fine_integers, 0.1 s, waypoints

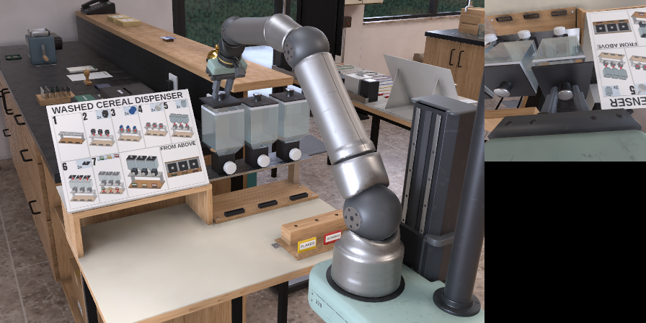R 39 -704 395, 1 -42 -91, 100 1 0, 28. Base. Camera 719 710 809, -44 -82 -38, -88 47 0
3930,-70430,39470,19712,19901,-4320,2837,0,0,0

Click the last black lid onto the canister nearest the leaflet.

3284,-70861,39468,19765,19787,-4406,1838,-48,0,0
